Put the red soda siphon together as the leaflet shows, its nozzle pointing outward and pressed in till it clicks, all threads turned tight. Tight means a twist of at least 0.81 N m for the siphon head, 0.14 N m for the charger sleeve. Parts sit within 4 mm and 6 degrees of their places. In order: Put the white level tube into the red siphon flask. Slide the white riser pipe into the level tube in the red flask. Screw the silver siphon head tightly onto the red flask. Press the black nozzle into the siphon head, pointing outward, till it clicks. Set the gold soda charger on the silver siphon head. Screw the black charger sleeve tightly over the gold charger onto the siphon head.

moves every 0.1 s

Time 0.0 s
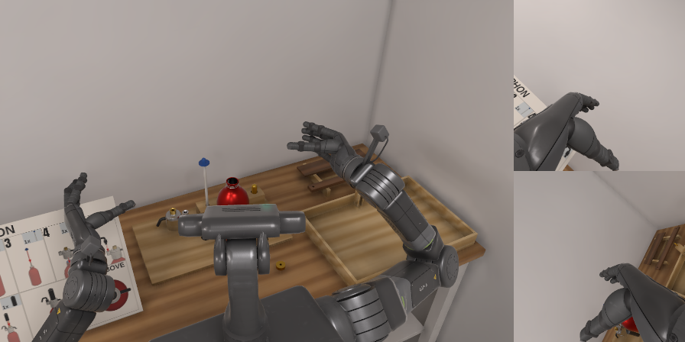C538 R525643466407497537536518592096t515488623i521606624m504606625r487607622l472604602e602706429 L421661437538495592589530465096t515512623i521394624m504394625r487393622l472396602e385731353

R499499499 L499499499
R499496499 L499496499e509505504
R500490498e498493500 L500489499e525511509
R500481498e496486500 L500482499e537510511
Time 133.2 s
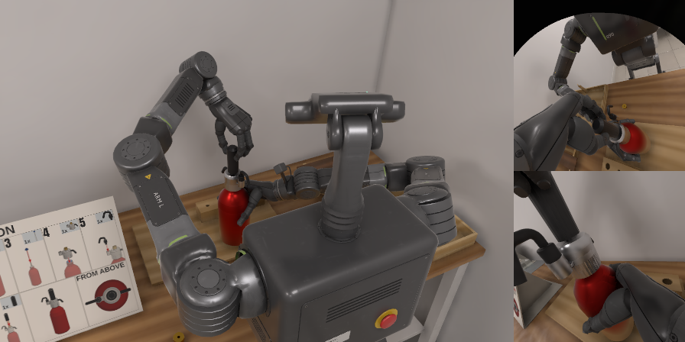C538 R484720489430555454445499583089t514498625i521606622m504598627r487600623l472599605e609685484 L486672491500600500414500551021t515473624i524436625m506437625r490457556l478458551e443642436

L499499497501497501500t500501500i500499500m500499500r500501500
L499499497501480501500r500501500
L498499498501459501500t501501500i500498500m500498500
L497499498501445500500t501501500i500497500m500497500e451499467
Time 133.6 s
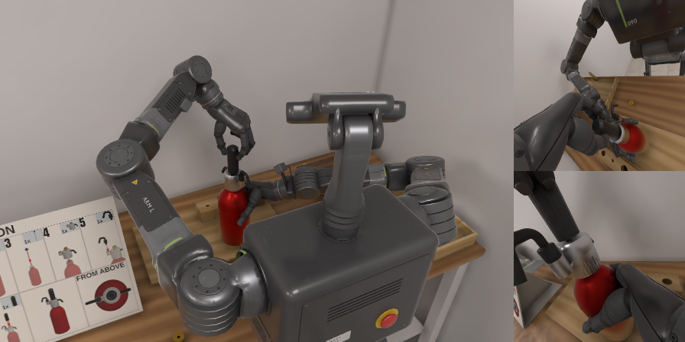C538 R484720489430555454445499583089t514498625i520606622m504598627r487600623l472599605e609685484 L486672491498600501402498517026t514476624i524435625m506434625r490458556l478458551e436642432

L498499498501440499500t501503500i500495500m500496500
L499499498501441499500e462484463
L500499499502444499500t500501500e474473467
L500499499502447499500m500498500r500501502l500501502
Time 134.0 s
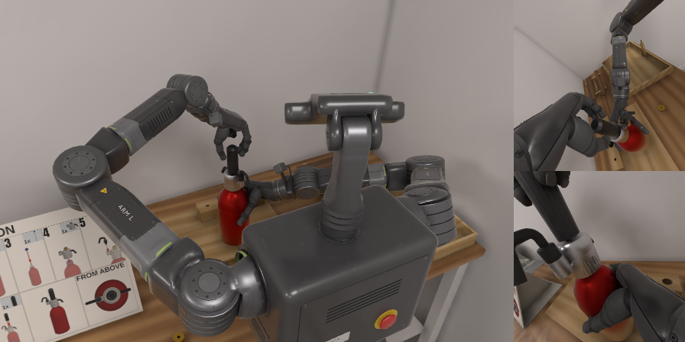C538 R484720489430555454445499583089t514498625i520606622m504599627r487600623l472599605e609685484 L486672491498600500419499441032t515478624i524430625m506431625r490458556l478458551e421636417

L500498499502450499500r500500503l500502504e495464479
L500499499501452499500r500500504
L501498499501453499500r500501502l500500503
L501499498501453499500r500502504l500499503e519466499
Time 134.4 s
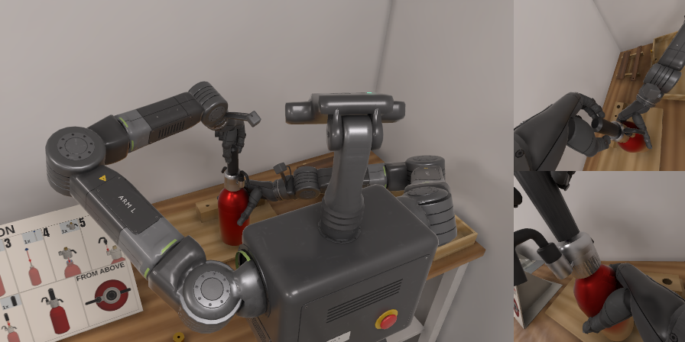C538 R484720489430555454445499583089t514498625i520606622m504598627r487600623l472599605e609684484 L486672490498600501474500403033t515478624i524430625m506429625r490459560l478459555e422622411

L501499499501450499500i500499500l501500502
L500499499501447499500t500499500r500501503e537469512
L500499499501444499500r500500502l500500501
L500498499501442499500r500500502l500500501e550478521
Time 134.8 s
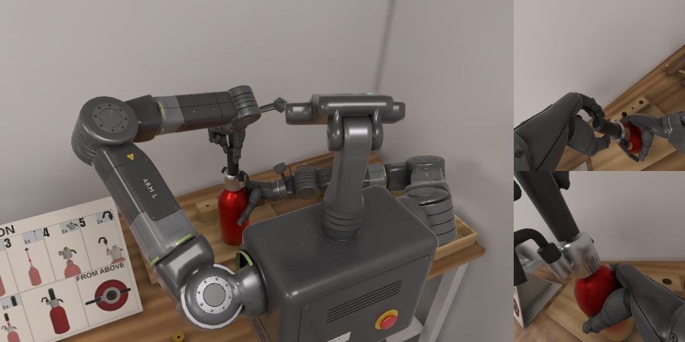C538 R484720489430555454445499583089t514498626i520606622m504599627r487600623l472599605e609685485 L486672490499600501547501412033t515477624i524429625m506429625r490461564l478459557e436609416

L500498499500441500500l500500501
L500499499500441500500r500499502l501502502e553493525
L500500498500441499500
Rt502527502i501493503 L501499498501441499500l500501501e537521529
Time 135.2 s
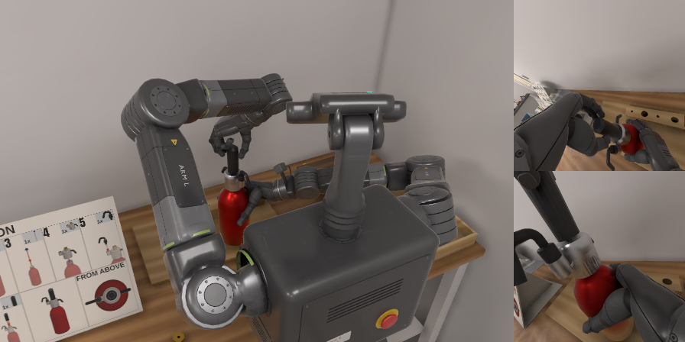C538 R484720489430555454445499583089t514498626i520606622m504599627r487600623l472599605e609684484 L486672491499600501594501465032t515477624i524429625m506429625r490460566l479461559e456606426

L500499498500454500500e521530527
L500500497499476500500
hold
Ll501500500
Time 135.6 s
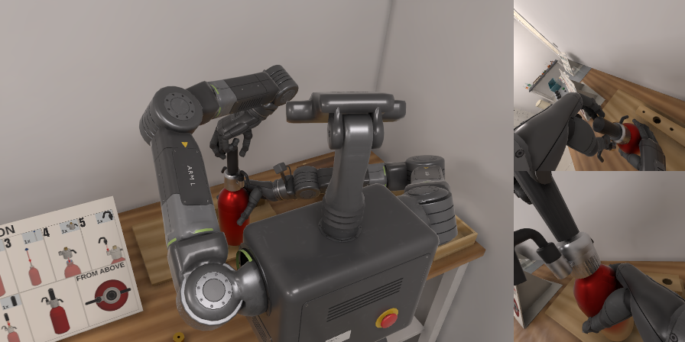C538 R484720489430555454445499583090t515498626i521608622m504598627r487600623l472599605e609684484 L486672491499600501600501507032t515477624i524429625m506429625r490460566l478461559e461614433

hold
Rt502532501i499489503m499480499r500492501 Lt500497500i500502500m500503500
Rt502535500i499487503 Lt500495500i500504500m500505500
Rt502536500m500479498r500491501 Lt500495500i500504500m500505500
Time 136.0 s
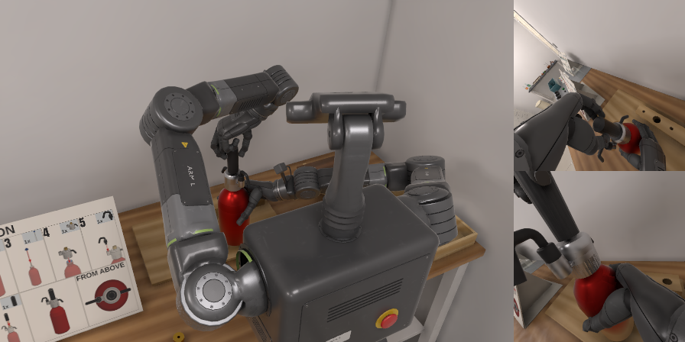C538 R484720489430555454445499583087t515500626i521606622m504598627r487600623l472599605e609685484 L486672490499600500600501507028t515474624i524431625m506432625r490460566l479461559e461614433

Rt502535500i500489503 L499499499t500496500i500504500m500505500
Rt502535500m500478498 Lt500501500i499500500m500505500
Lt500499500m500501500
Lt501483495i499508498m500507497r500500498l500500499
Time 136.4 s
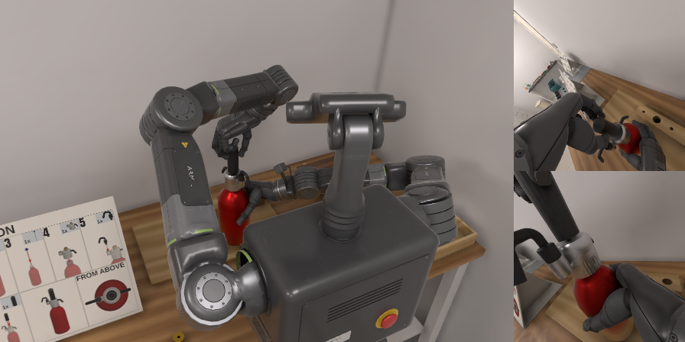C538 R484720489430555454445499583086t515500626i521605622m504598627r487600623l472599605e609684484 L486672491499600500600501506024t515473625i523433625m506436626r490460566l479461559e461614433

Lt503470489i499515496m500512494r500500497l500500497
L499499498501502500500t503473490i499513496r500500497
L499499498500514500500t504471489i498515496m499513494r500500497l501500497
L499499499500528500500t503471488i497515495m499514494r500500497
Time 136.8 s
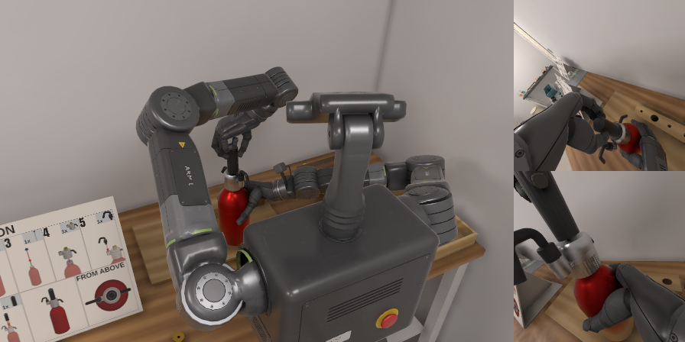C538 R484720489430555454445499583086t515501626i521605622m504598627r487600623l472599605e609684484 L486672491499600501600501494020t515470624i524434625m506437625r490460562l479461556e459613433

L499499499500535500500t503470488i497516495r500500497l501499498
L499499498500536500500t503469487m500514493r500500497l500500498
R500499498500499499500 L499499498500535500500i498517494l500500498e474497486
Rt501535500 L500499499500535500500t504468486m500515493r500499497l500500498
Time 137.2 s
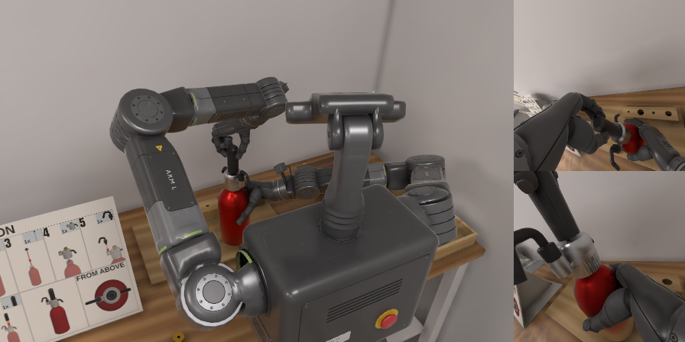C538 R484720489430555454444499583086t515501626i521605622m504598627r487600623l472599605e609684485 L486672490499600501587502451020t515470624i524434625m506437625r491460559l479461554e449612427

L500499499500535500500t504467486i498518494l500499498
R499499498 L500499499499535500500t504466485i497518494m499516492
L500499499499535500500r499499499l500499499e471507485
L500499499500535500500t505465484i496518493m499517492r499499499l500499499
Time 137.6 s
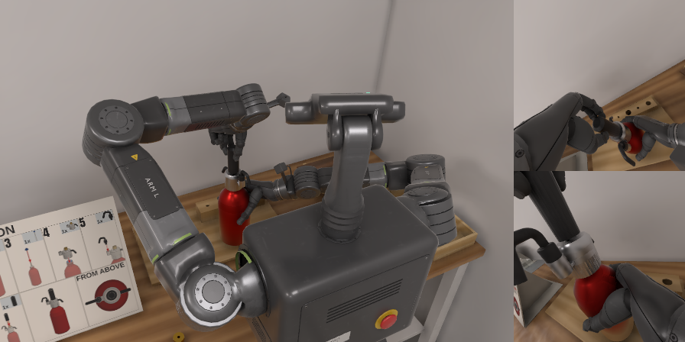C538 R485720489430555454444499583086t515500626i521605622m504598627r487600623l472599605e609684485 L486672491498600500548501413020t515470624i524434625m506437625r490459557l479459551e437614421

L500499498500535500500t505464483i497519493
L500499498500535500500t504462482i497521492m499518491r500499499l500499500
R498499498499499498500 L501499499500535500500t502461481i497522492l500499500e476516488
L501499499499533500500r500499499
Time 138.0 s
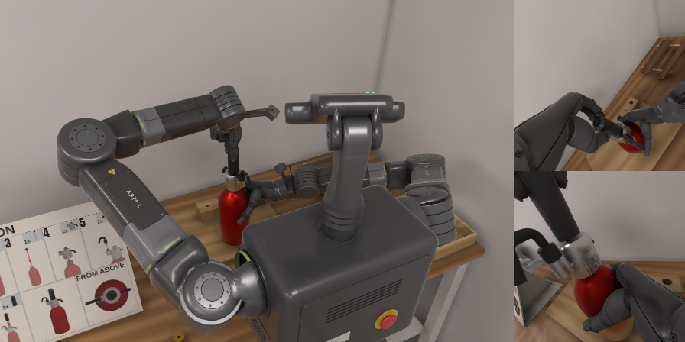C538 R485720489431555453444499583086t514500626i521604622m504598627r487600623l472599605e609684485 L485672491498600501502501400019t519469624i523433625m504438625r490458556l478458551e427620415

L501499498499526499500t500462481
R500499499500500500500 L500499499501491500500
L501499498501482500500
Lt497462481i498523491
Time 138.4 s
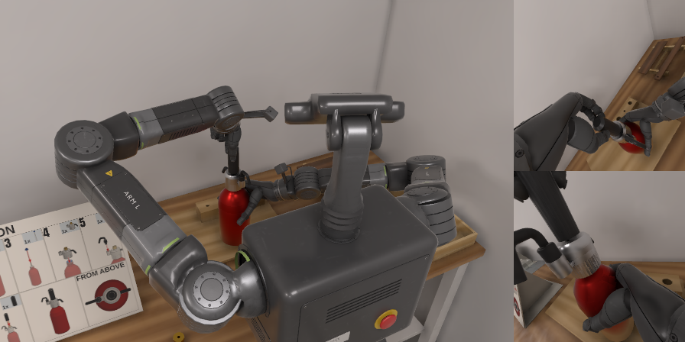C538 R485720489430555454444498583086t515500626i521605622m504598627r487599623l472599605e610684484 L485672490498600502503502400019t518469624i523433625m504438625r490457556l478458551e426620414

hold
hold
Rt500535500r501491501 L500499499500510500500
L500499499500519500500
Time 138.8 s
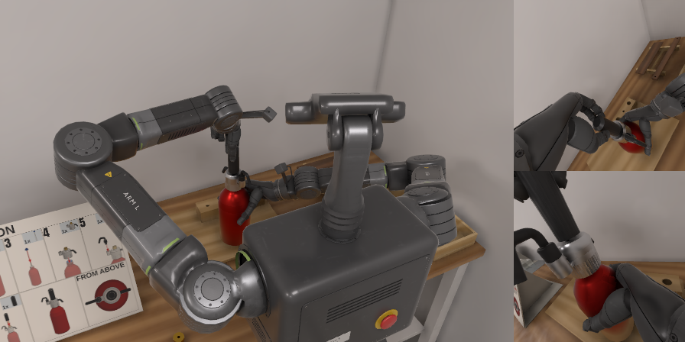C538 R485720489430555454444498583086t515500626i521604622m504598627r487599623l472599605e609684485 L485672491498600502499502400019t518469624i523433625m504439625r490457556l478458551e425621414

L500499499500516500500
Lt496463481i498524491
L501499499500502500500
hold
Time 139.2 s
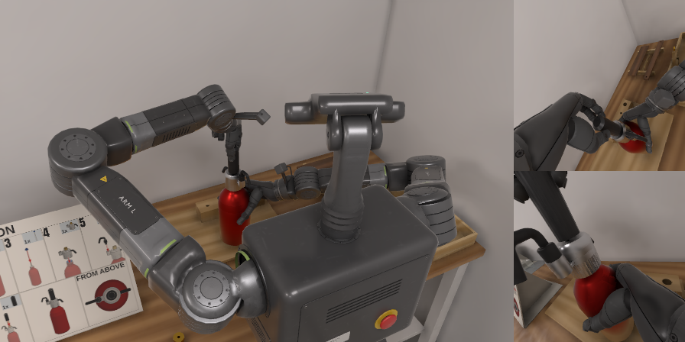C538 R485720489430555454444498583086t515500626i521604622m504598627r487599623l472599605e610684484 L485672491498600502486502401018t519469624i524433625m504439624r490457556l478458551e423623413

hold
Rt499518502i500495502m500489500r501495501 L501499498t496480493i498512497m501508497
Rt499500500i500500501m500500501r500500501 Lt501500500i499500500m500501500
Rt500500501i500501500m500501500r500501500l500501499 Lt500501500i500499500m500499500
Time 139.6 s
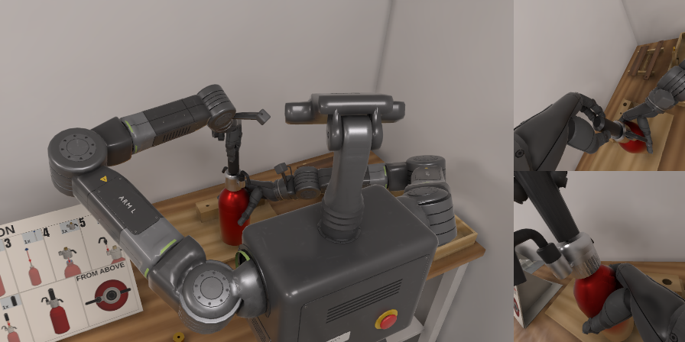C538 R485720489430555454444499583092t514496625i521608622m504599627r487600623l472599605e610684484 L485672491498600502486502401021t520471624i524432626m504438625r490457556l478458551e423623413

Rt500501501i500500501m500501500r500502500l500502499 Lt500501500i500498500m500499500
Rt501503501i500500501m500502500r500502500l500503498 Lt499501500i500498500m500498500
Rt501504501i500500501m500502500r500503500l500503498 Lt499502500i500498500m500498500
Rt501496498i500503499m500510496r500509496l500509494 Lt498509500i500493500m501490500r500501504l501502502
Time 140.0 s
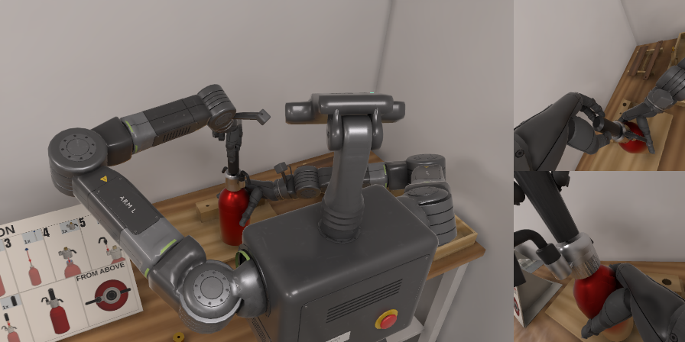C538 R485720489430555454444499583096t514492624i521613621m504602627r487604623l472603603e609684485 L485672491498600502485502401026t519473624i524429626m504435625r490457556l478458551e423624413

Rt502488494i500505497m500514493r500515492l500513491 Lt497515500i500488500m501482500l500501503
Rt501480489i500510493m500515491r501515491l499515489 Lt497511500i500491500m502486500r500503504l501502506
Rt501484491i500509492m500512492l498512489 Li500497500m501494500r500501505l500501504
Rt498493496i500503497m500506496r500505496 Lt498501500m501500500r500501505
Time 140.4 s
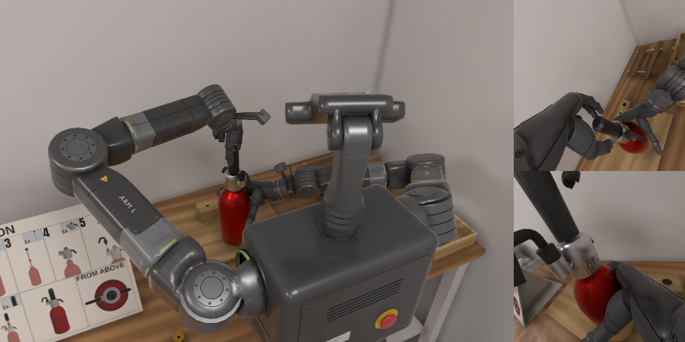C538 R485720489431555453444499583096t516473614i521622614m504620617r488620614l471620589e609683485 L485672491498600502485502401051t516486624i524419626m506420625r490460562l478460557e423624413

Rt500499499i500499500r500501499l500502498 Lr500500504l500500502
R505495502i500497502l501499501 L500493499
R514488507l501498503 L500483499
R524481513l501497503 L498474495501499500500r500500501l501500501e501487493
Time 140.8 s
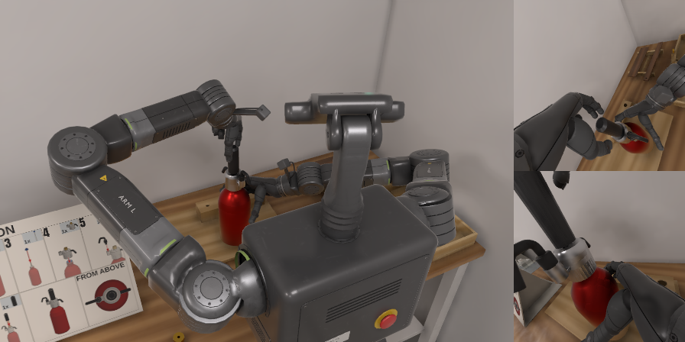C538 R488717491431555453444499583096t515473614i521620615m504621616r488620613l471620590e611681485 L485668491498600502485502401051t515486624i524420626m506420625r490460565l478460558e423623413

R532475516l501497503 L494470488503497500500e496485485
R536476514 L489473481505494499500e490487478
R535481508 L485479476507491498500l500500501
R532486503 L482484475508490497500
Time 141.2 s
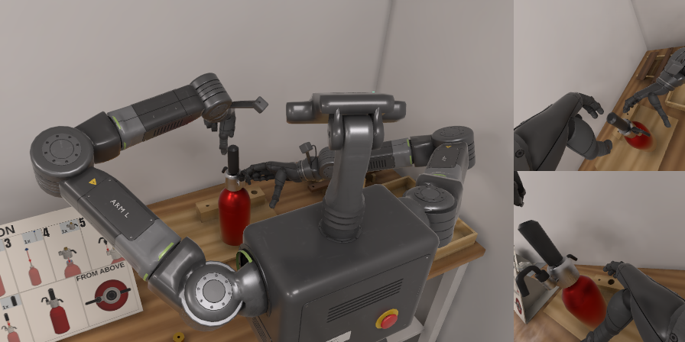C538 R502709497431555454444499583096t516473614i521620615m504621616r488620613l472616593e622664485 L481659483499600510495510401051t515486624i524420626m506420625r490460566l479460559e420617404

R534487501 L480486474508490497500
R541486499 L479487472508489496500
R545487496 L481488472509489496500
R541488495 L485489476507491497500
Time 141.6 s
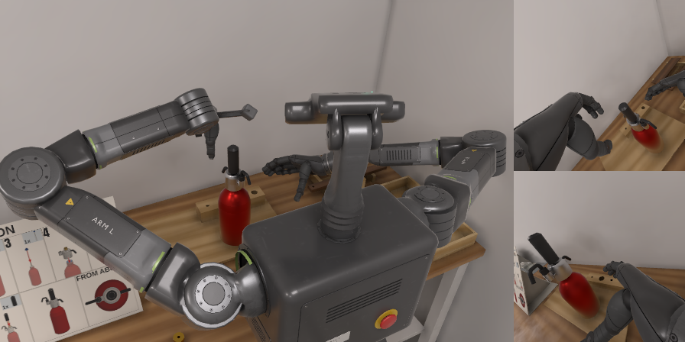C538 R517704498431555454444499583096t516473614i521620615m504621616r488620613l472616593e636660475 L474654474502598521509521403051t515486624i524420626m506420625r490460566l479460560e413618391

R530490496 L489492482505494498500
R516494498 L493496490
hold
L498500500500499500500
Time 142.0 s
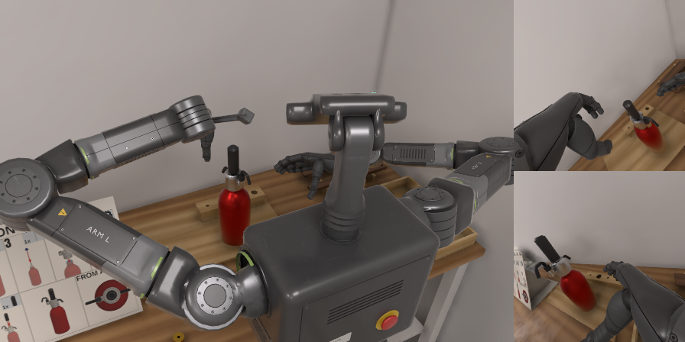C538 R525702497431555454444499583096t516473614i521620615m504621616r488620613l472616593e642661469 L472652469502597525515525404051t515486624i524420626m506420625r490460566l479460560e411619385

Le501497498
L499499500500500500500
R500499499 L500499499
hold
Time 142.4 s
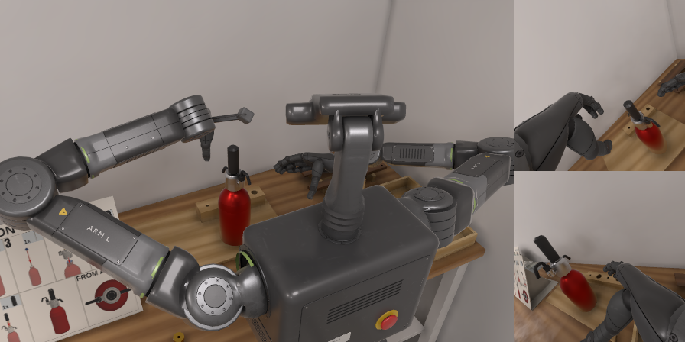C538 R525702497431555453444499583096t516473614i521620615m504621616r488620613l472616593e642661469 L472652470502597526515525404051t515486624i524420626m506420625r490460566l479460560e411618385

hold
hold
hold
R499500500 L499500500
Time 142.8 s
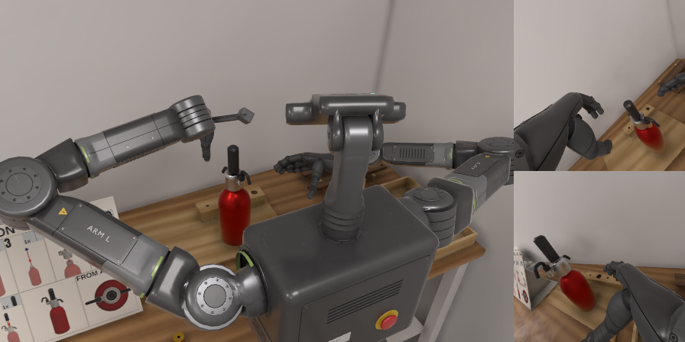C538 R525702498431555453444499583096t516473614i521620615m504621616r488620613l472616593e642661469 L472652470502597526515525404051t515486624i524420626m506420625r490460566l479460560e411618385

hold
hold
L499499499
hold
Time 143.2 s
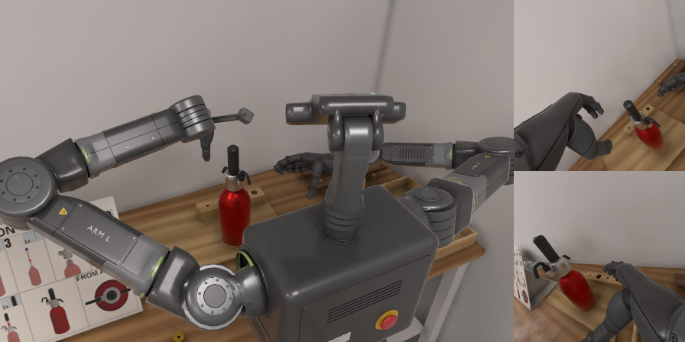C538 R525702498431555453444499583096t516473614i521620615m504621616r488620613l472616593e642661469 L472652470502597526515525404051t515486624i524420626m506420625r490460566l479460560e411618385

hold
hold
hold
hold
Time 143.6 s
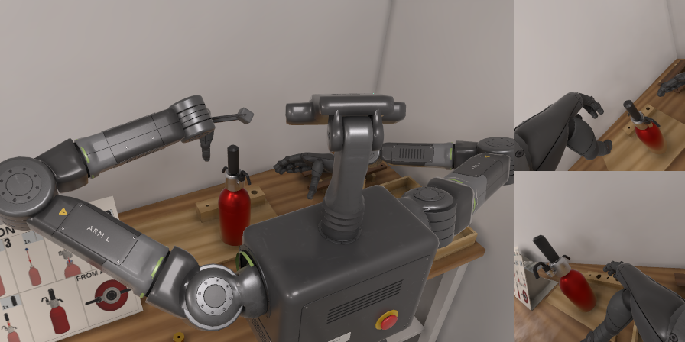C538 R525702498431555453444499583096t516473614i521620615m504621616r488620613l472616593e642661469 L472652470502597526515525404051t515486624i524420626m506420625r490460566l479460560e411618385

hold
hold
hold
hold
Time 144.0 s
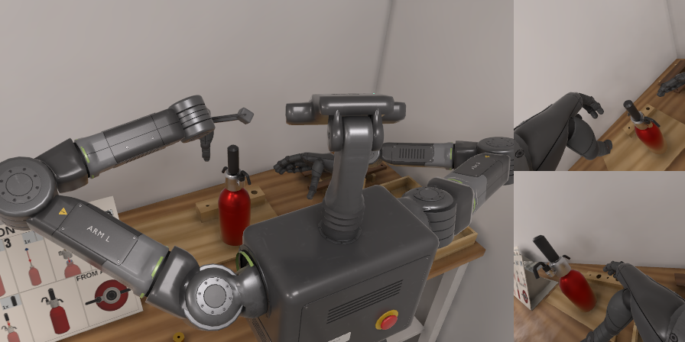C538 R525702498431555453444499583096t516473614i521620615m504621616r488620613l472616593e642661469 L472652470502597526515525404051t515486624i524420626m506420625r490460566l479460560e411618385

hold
hold
hold
hold
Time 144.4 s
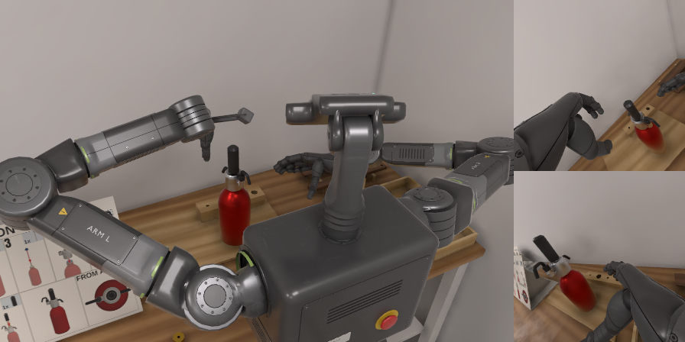C538 R525702498431555453444499583096t516473614i521620615m504621616r488620613l472616593e642661469 L472652470502597526515525404051t515486624i524420626m506420625r490460566l479460560e411618385

done
